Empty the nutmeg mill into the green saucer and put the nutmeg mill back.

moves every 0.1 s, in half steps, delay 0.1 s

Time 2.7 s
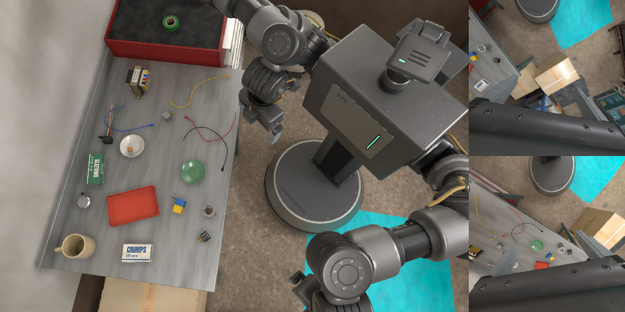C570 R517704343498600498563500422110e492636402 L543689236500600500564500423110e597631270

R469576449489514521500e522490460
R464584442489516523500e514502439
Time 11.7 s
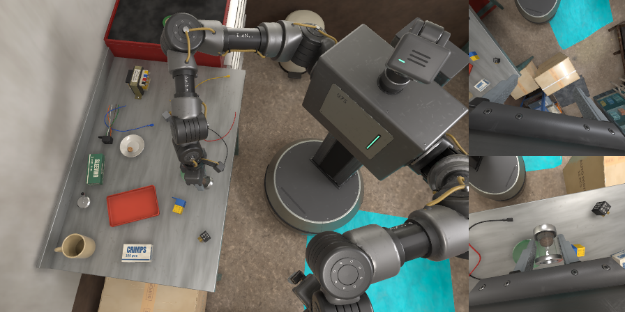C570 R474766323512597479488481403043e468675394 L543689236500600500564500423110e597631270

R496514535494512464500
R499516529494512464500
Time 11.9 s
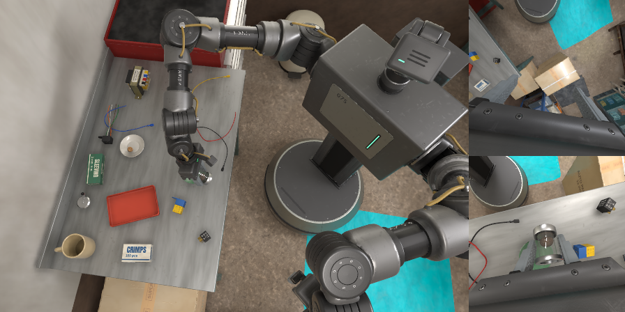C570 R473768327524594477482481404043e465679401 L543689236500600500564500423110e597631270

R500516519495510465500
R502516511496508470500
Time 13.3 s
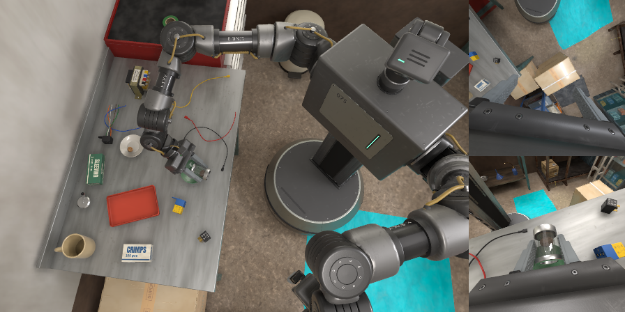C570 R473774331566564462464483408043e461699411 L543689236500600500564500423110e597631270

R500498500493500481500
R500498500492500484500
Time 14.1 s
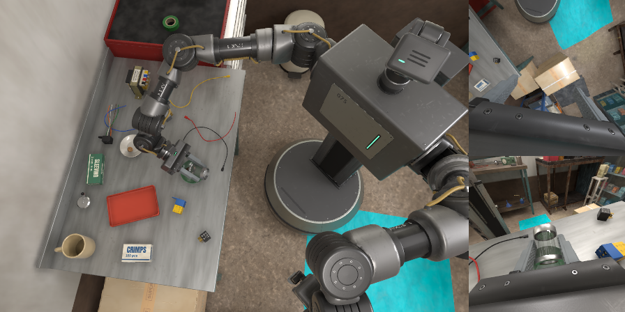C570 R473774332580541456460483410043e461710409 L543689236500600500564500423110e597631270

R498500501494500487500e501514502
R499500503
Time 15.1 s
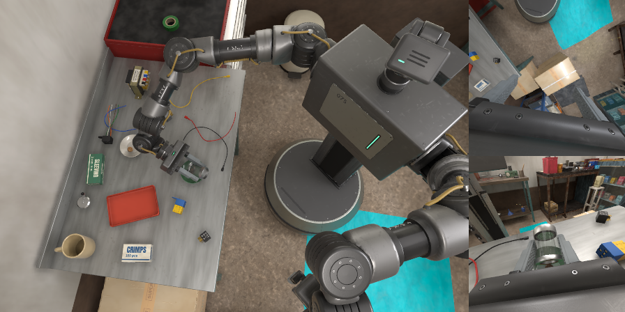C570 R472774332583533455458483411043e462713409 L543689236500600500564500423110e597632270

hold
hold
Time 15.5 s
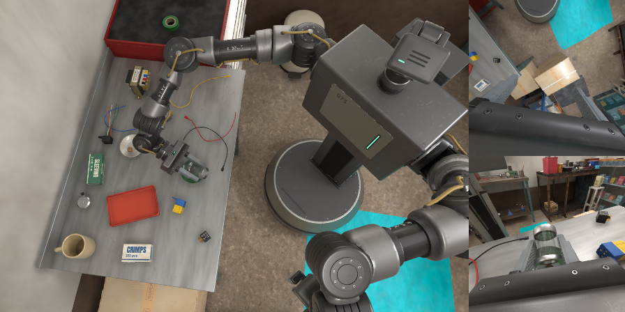C570 R472774332582535455459483411043e461712409 L543689236500600500564500423110e597632270

R500482496503494528500
R502482492505494535500
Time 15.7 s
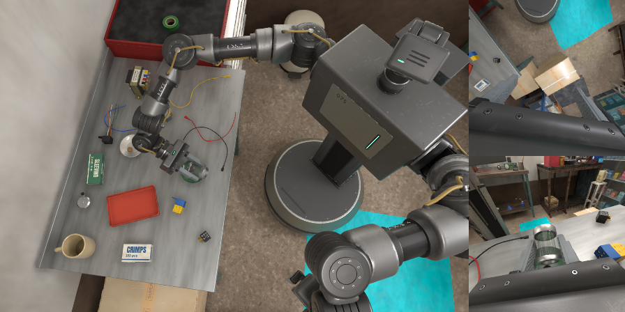C570 R472773332580541457461481410043e461709409 L543689236500600500564500423110e597632270

R503482489506494536500
R503482486506494536500
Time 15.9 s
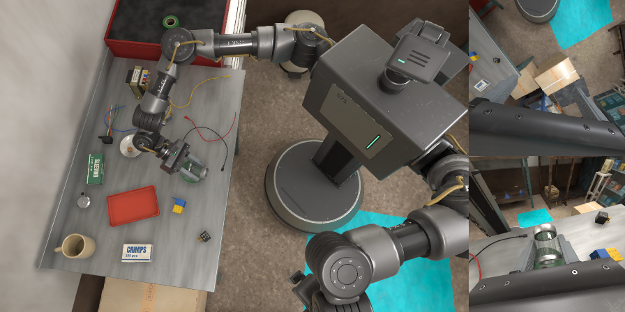C570 R472771331575552459466478409043e461703409 L543689236500600500564500423110e597632270

R503484482506494536500
R505486478507494538500
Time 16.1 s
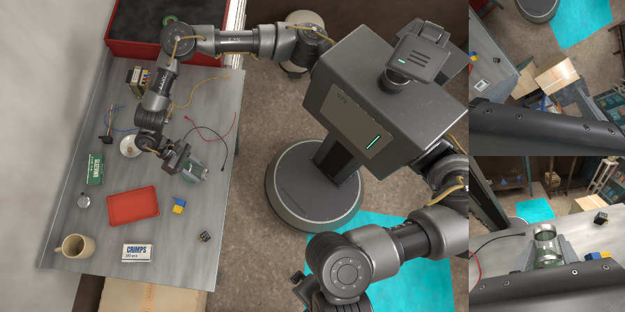C570 R473769328566565463472475407043e462693407 L543689236500600500564500423110e597632270

R505488474507494538500
R507490472506494536500
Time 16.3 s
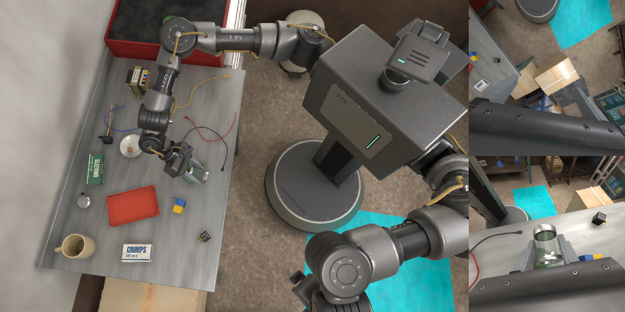C570 R473768326559572465476474406043e463690406 L543689236500600500564500423110e597632270

R507490470506494536500
R506492468506494536500
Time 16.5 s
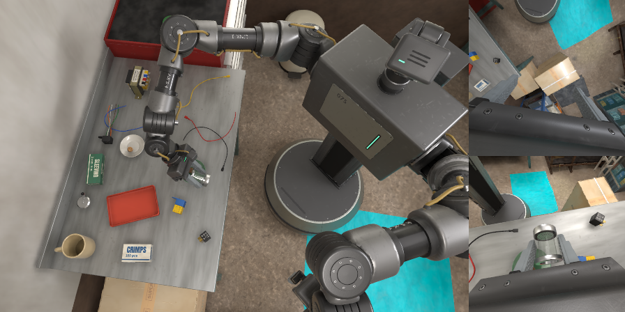C570 R474767322547582469484473405043e464682401 L543689236500600500564500423110e597632270

R506494468506494536500
R508496467507494538500
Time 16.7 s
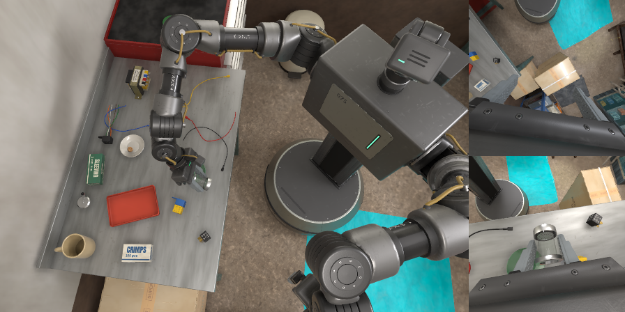C570 R474766320539587471488473404043e465680399 L543689236500600500564500423110e597632270

R508498464507494538500
R507498465506494536500
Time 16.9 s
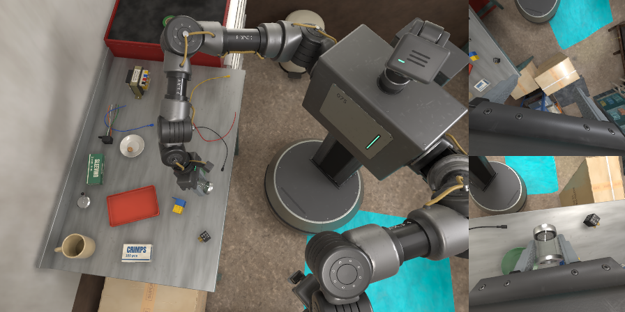C570 R475766316527593474494475403043e468676394 L543689236500600500564500423110e597632270

R507500465504494537500
R508502467504494537500
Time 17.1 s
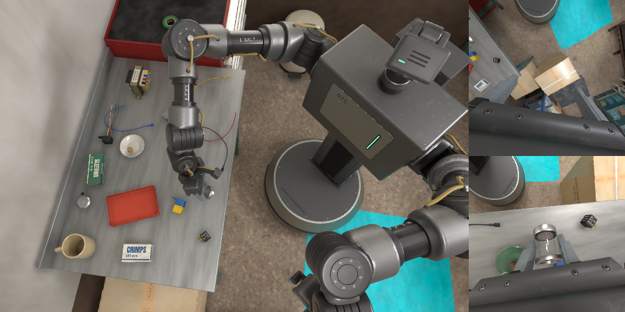C570 R476766313515596476499476403043e470672388 L543689236500600500564500423110e597632270

R508506467506494536500
R504506469507494538500
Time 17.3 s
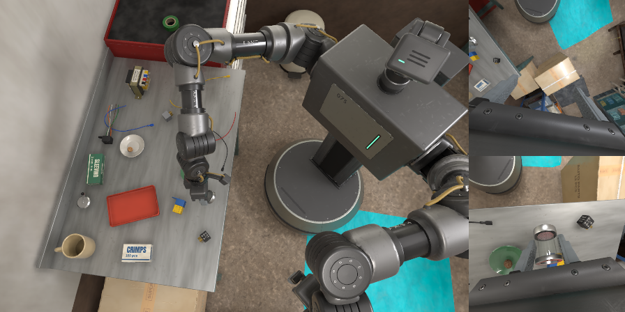C570 R476767309502598478504478403043e474669381 L543689236500600500564500423110e597632270

R504508472507494538500
R504510472506494536500
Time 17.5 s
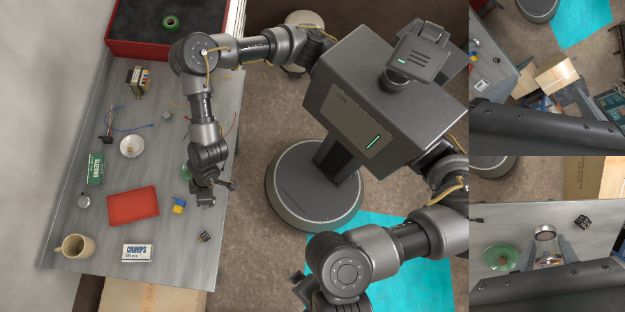C570 R477768306489598481510482402043e478667374 L543689236500600500564500423110e597632270

R503512475506494536500e540504431
R502512477505494539500e535518434
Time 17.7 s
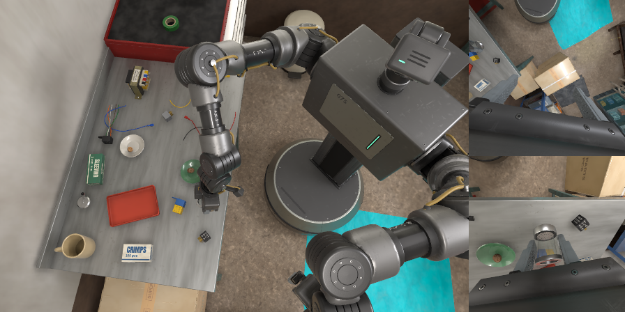C570 R477769303477596482514485402043e482666366 L543689236500600500564500423110e597632270

R500516481505494539500e537522435
R498518485506494536500e537530437
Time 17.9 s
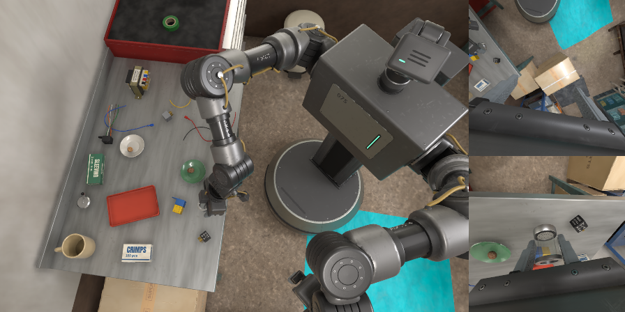C570 R477771300461591484519491402043e488669356 L543689236500600500564500423110e597631270

R498520489506494536500e536536440
R496520493505494535500e539538441
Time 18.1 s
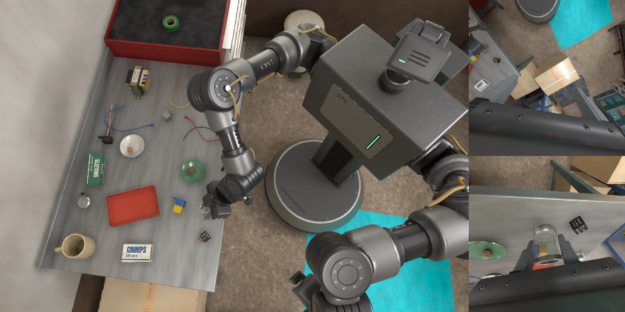C570 R477772299452587485521494402043e490671352 L543689236500600500564500423110e597631270

R498522497503496524500
R500524500503498512500
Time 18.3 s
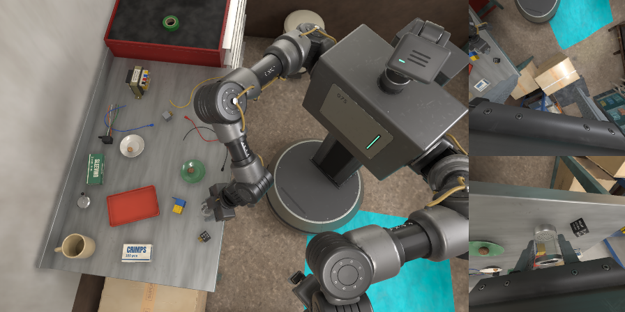C570 R477775298443581485524499403043e494675346 L543689236500600500564500423110e597631270

R499520503
R499516503
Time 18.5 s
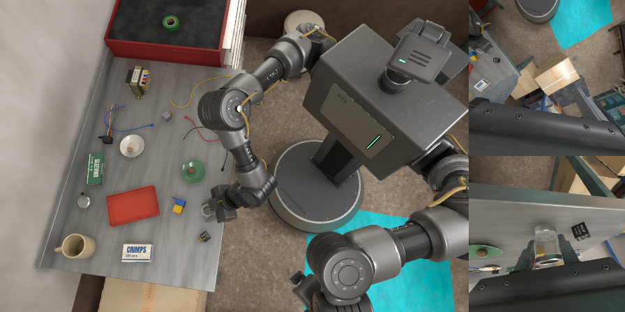C570 R477777298440579485524500403043e496678343 L543689236500600500564500423110e597631270

R500508500
R500502500
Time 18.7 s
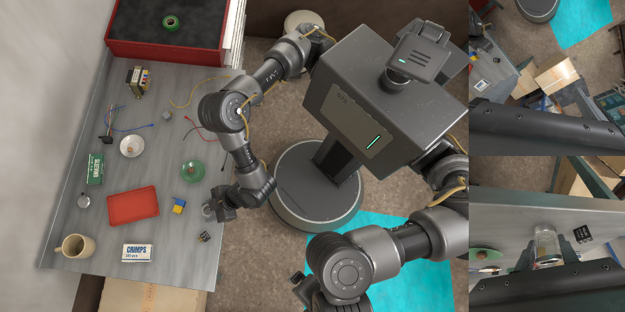C570 R476779298440579486524500403043e496679343 L543689236500600500564500423110e597631270

hold
hold
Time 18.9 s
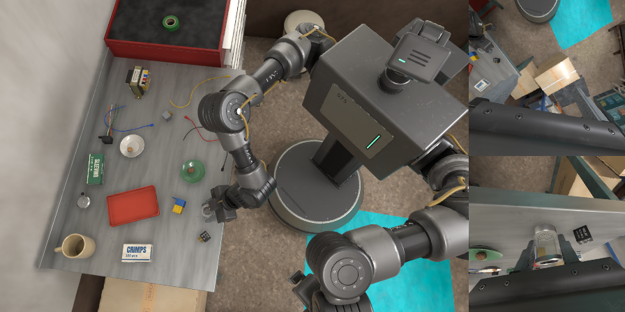C570 R476779298440579485524500403043e496679343 L543689236500600500564500423110e597631270

R500500500500500500529
hold
hold
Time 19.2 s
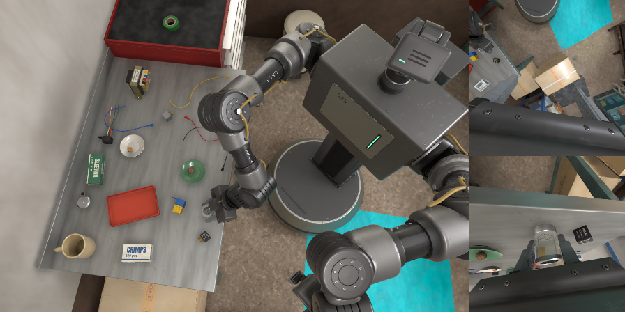C570 R476779298440579485524500403043e496679342 L543689236500600500564500423110e597631270

hold
hold
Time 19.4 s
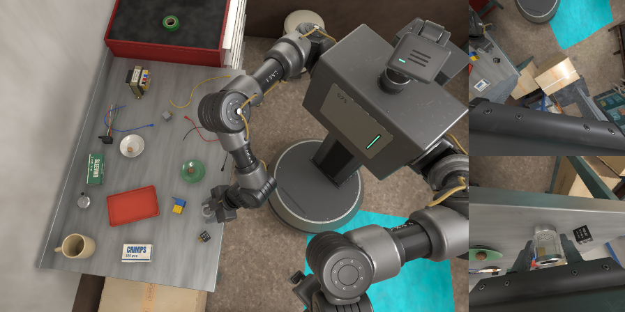C570 R476779298440579485524500403058e496679342 L543689236500600500564500423110e597631270

hold
R504498502500500500528
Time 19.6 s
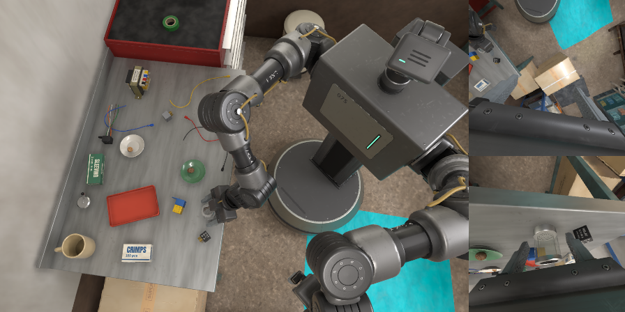C570 R476779298440579485524500403072e496679342 L543689236500600500564500423110e597631270

R515482505
R530464507
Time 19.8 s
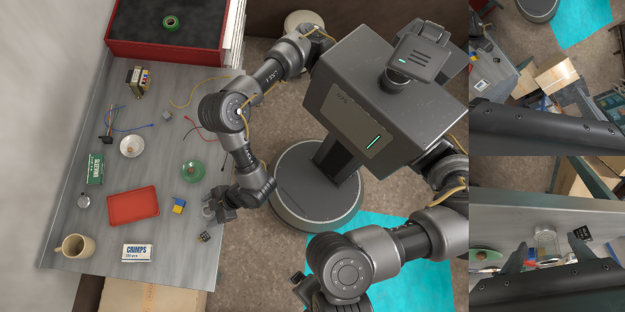C570 R477779298440579485524500403086e496679342 L543689236500600500564500423110e597631270

R550444512
R562432516
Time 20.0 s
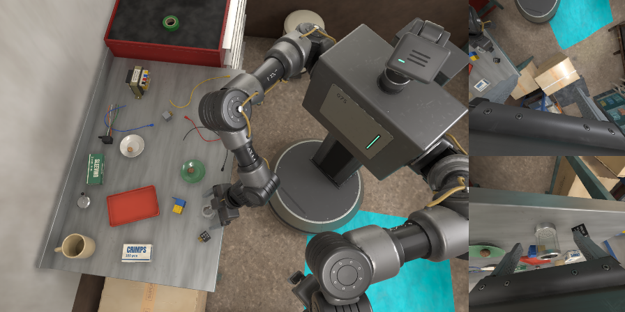C570 R479775299440579485524500403100e497676343 L543689236500600500564500423110e597631270

R566424516e553426498
R563426515e564418501
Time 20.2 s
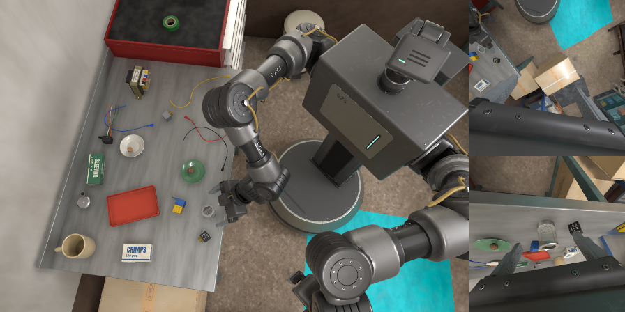C570 R486768301440579485524500403100e501670343 L543689236500600500564500423110e597631270

R553438514e554432504
R541454513
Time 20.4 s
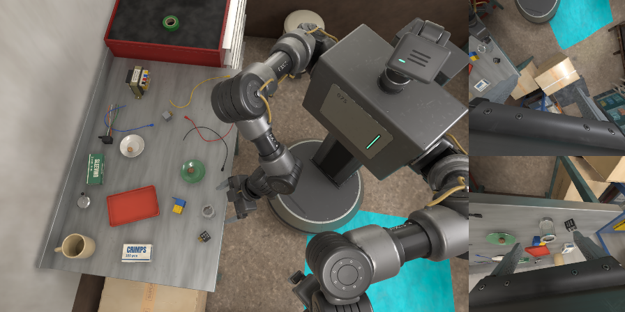C570 R494758303440579485524500403100e510658343 L543689236500600500564500423110e597631270

R521476508
hold
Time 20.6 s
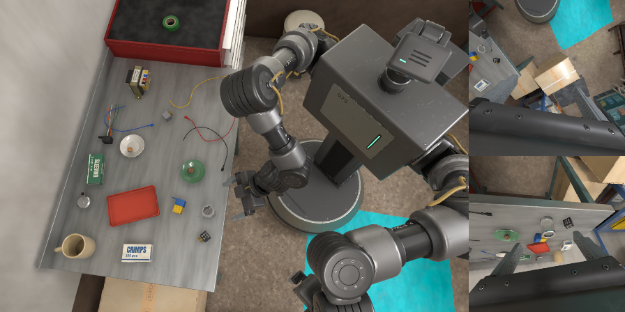C570 R498755304440579485524500403100e511656343 L543689236500600500564500423110e597631270

hold
R499500498
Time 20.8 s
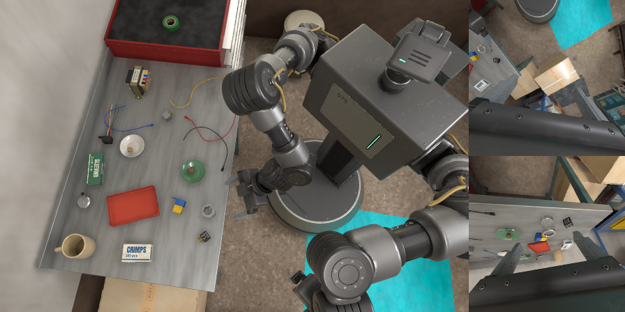C570 R498754304440579485524500403100e512655344 L543689236500600500564500423110e597631270

hold
hold
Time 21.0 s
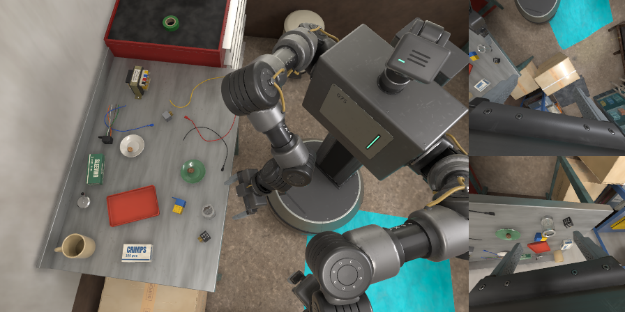C570 R498754304440579485524500403100e512655344 L543689236500600500564500423110e597631270

hold
hold
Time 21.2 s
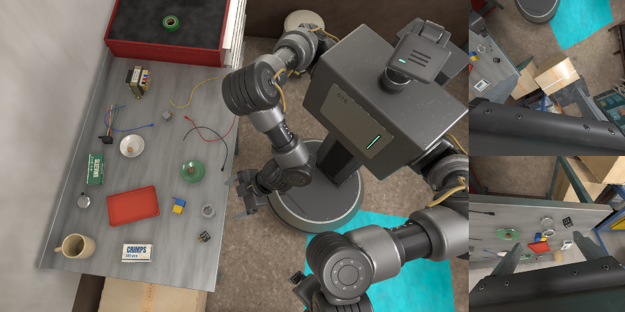C570 R498754304440579485524500403100e512655344 L543689236500600500564500423110e597631270

hold
hold
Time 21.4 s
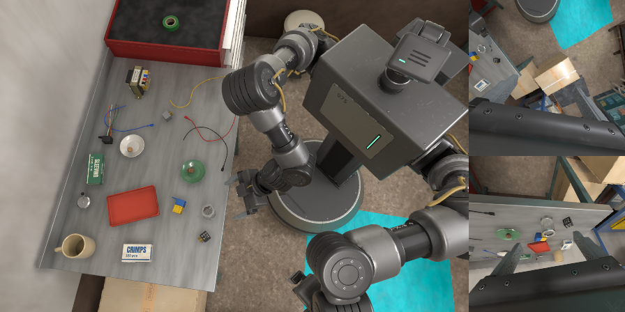C570 R498754304440579485524500403100e512655344 L543689236500600500564500423110e597631270

hold
hold
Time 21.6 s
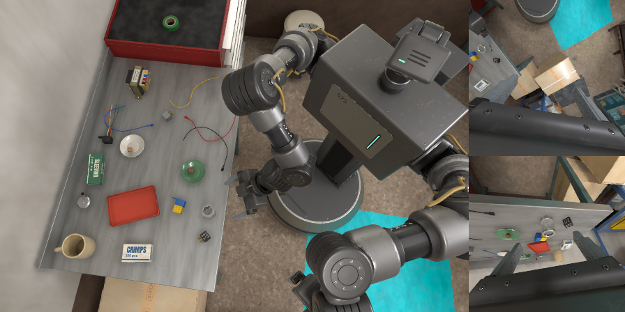C570 R498754304440579485524500403100e512655344 L543689236500600500564500423110e597631270

hold
hold
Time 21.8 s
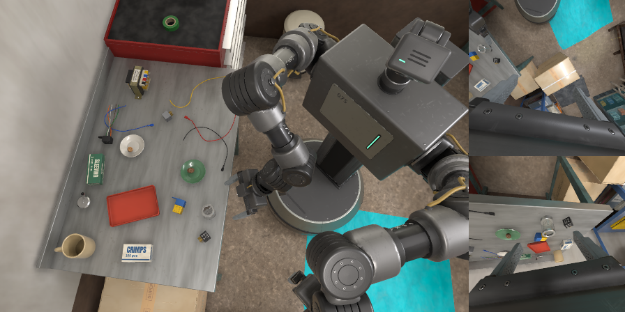C570 R498754304440579485524500403100e512655344 L543689236500600500564500423110e597631270

done
